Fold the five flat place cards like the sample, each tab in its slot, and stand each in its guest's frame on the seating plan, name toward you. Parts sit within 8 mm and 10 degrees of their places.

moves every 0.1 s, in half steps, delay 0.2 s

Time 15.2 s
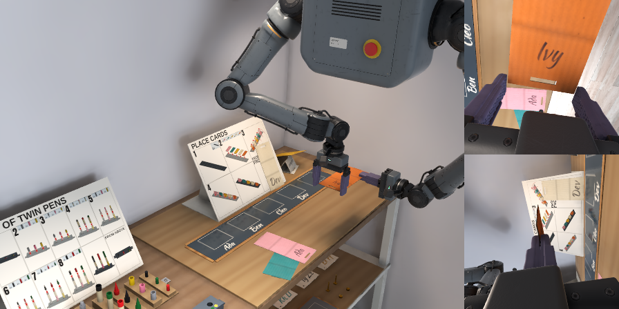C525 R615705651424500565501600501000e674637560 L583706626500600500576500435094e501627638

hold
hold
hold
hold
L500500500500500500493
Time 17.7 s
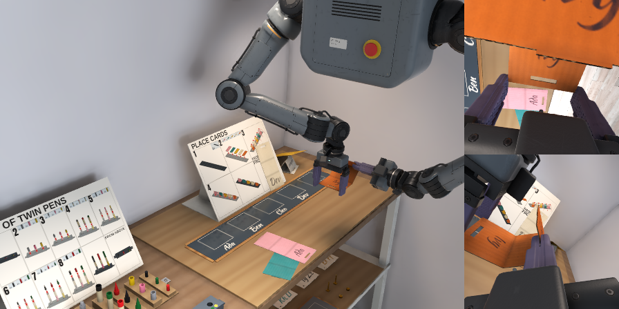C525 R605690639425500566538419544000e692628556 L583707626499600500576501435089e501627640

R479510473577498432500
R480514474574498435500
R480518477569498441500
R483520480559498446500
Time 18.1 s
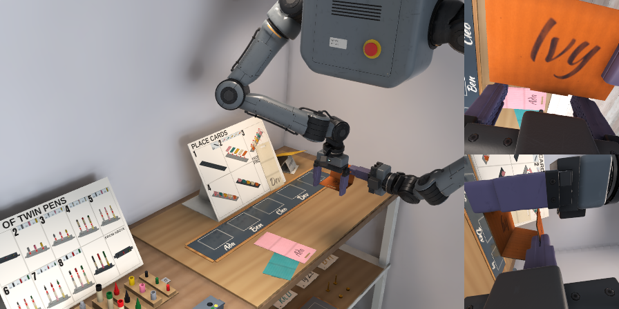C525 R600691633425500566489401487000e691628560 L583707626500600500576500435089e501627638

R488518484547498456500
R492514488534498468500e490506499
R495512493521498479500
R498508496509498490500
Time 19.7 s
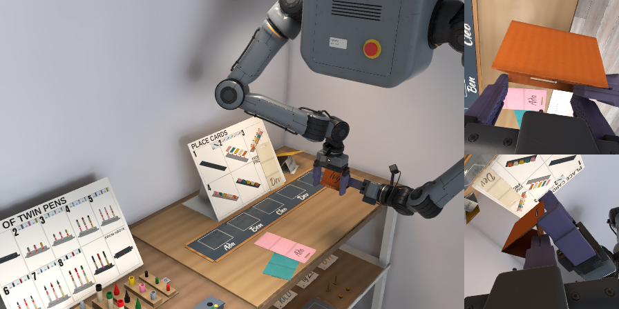C525 R595698627424499565443452433000e685632562 L583707626500600500576500435089e501627638

hold
R500500500500500500500
hold
hold
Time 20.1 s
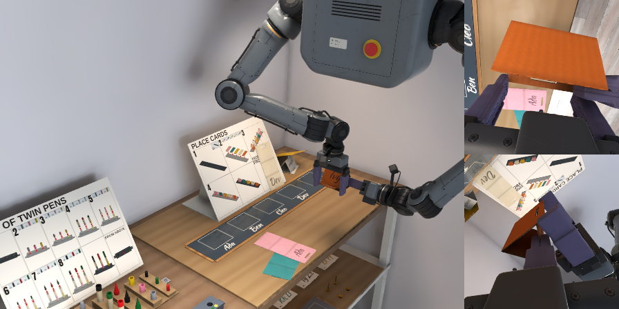C525 R595698627424499566442454433000e684632562 L583707626500600500576500435089e501627639

hold
hold
R500500500500500500500
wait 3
R500500500500500500510
R500500500500500500507
R501500499
R509502492
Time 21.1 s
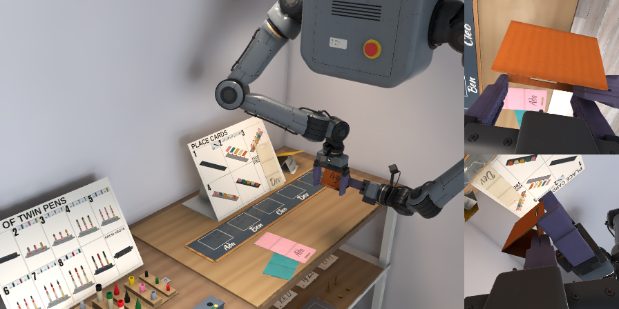C525 R595697627424499566442453433000e684632562 L583707626500600500576500435089e501627639

R517504483500498497500
R526502477
R530500476500500500511 L501500501
R527502479496500504500 L503502508500496500500
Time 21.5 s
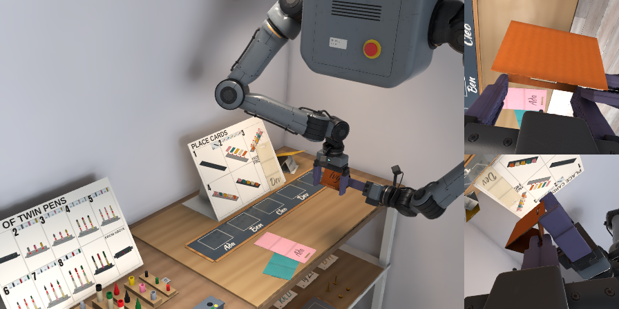C525 R596698626424500565442454433005e686631561 L583706626500600500576500435089e501627639

R523508486489500509500 L508504521500488500500
R527518494480500517500 L515506543500476500500
R531528501472500526500 L522510565500466500500
R529534510464500532500 L529518590500454500500
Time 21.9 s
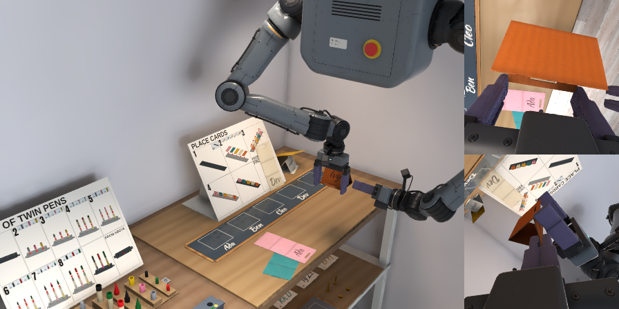C525 R603699621424500565445447436005e689630557 L585707629500600500580500440089e501627635

R524538518458500535500 L530524610499444501500
R520536523457500536500 L529528620499438501500
R517532520457500536500 L527532623500438500500
R512526519462502533500 L524534620499438501500
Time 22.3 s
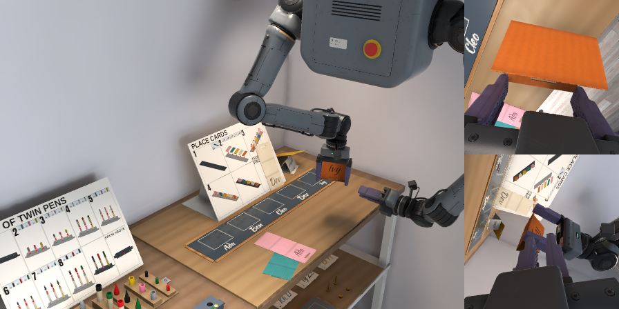C525 R609707624424500565462419455016e685632555 L590711650500600498597500474089e512630614

R509522514468502527500 L521536621497438500500
R505514510477500520500 L520538622499438499500
R505508507487500512500 L517542619499438499500
R500504503493500505500 L512544618499438499500
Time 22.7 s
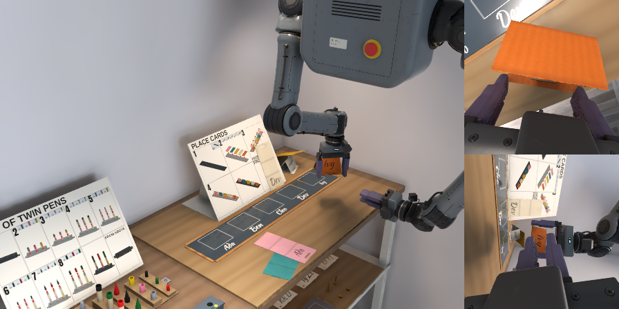C525 R611712627424500565481404478016e679635555 L594718673501600496599500516089e539638611

L507546616500442500500e581508586
L502550609500450500500e563502594
L494552599499460499500
L492552581500472497500
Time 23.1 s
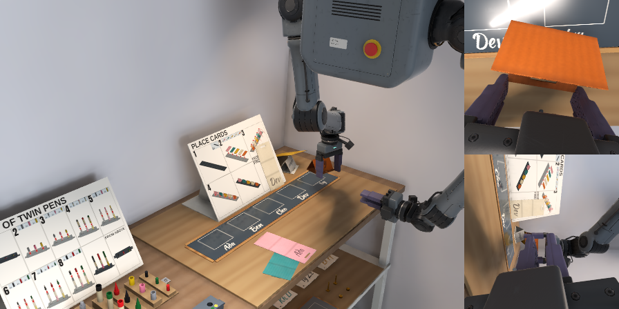C525 R612713628424500565486402484016e678635555 L597730701504600494578501562089e562641626

L489550563501484499500
L488546540
L489540525501498499500
L493530510
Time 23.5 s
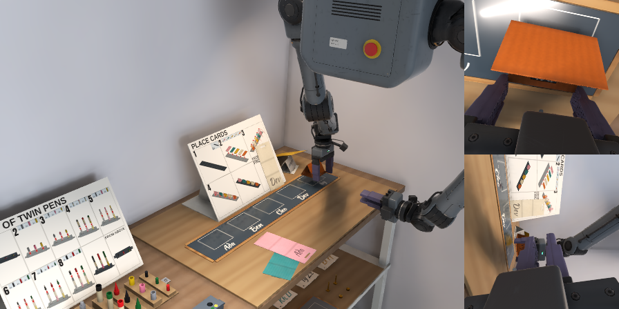C525 R612713628424500565486402484016e678635555 L595742717506600494565500576089e571639646

L497518503500500500500
L500508500
L499504501500500500510
hold
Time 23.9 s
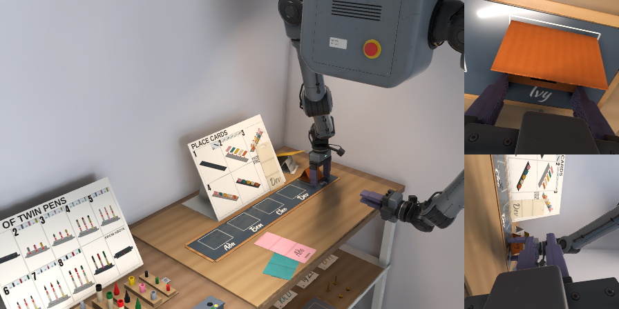C525 R612713628424500565486402484016e678635555 L594748719507600494565500576089e572638654

hold
hold
L500500500
hold
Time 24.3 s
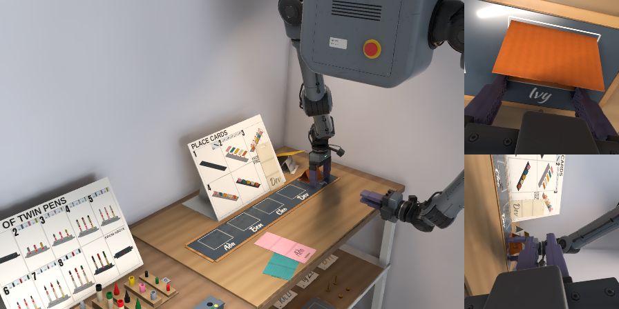C525 R612713628424500565486402484016e678635555 L594748719507600494565500576094e572638654

hold
hold
hold
R501500501
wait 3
L503496497
L504490496
L508482491
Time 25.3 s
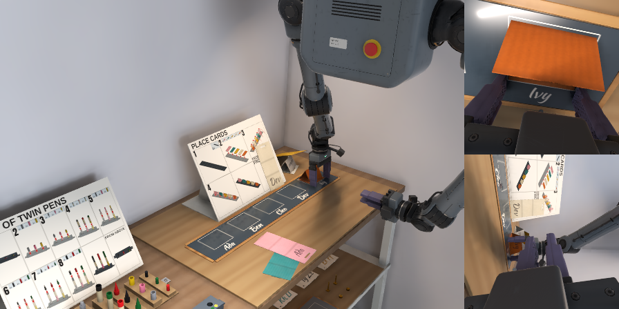C525 R612713628424500565486402484016e678635555 L594748719507600494565500576094e572638654

L512470489
L509460484503500503500
L499452480505500507500
L485450478508500512500
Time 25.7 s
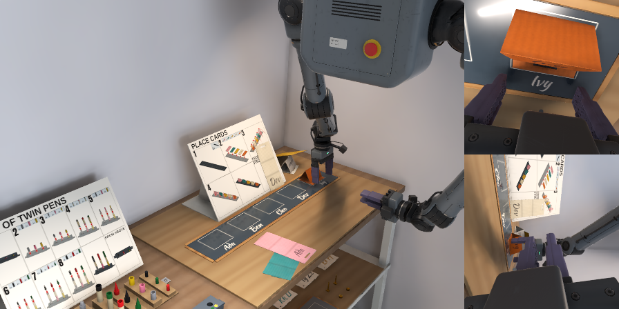C525 R612713628424500565486402484016e678635555 L596743718507600495565500576094e572639649

L471454482514502518500
R500500500 L455460484520502523500
L445468486521502527500
L441474488524502530500
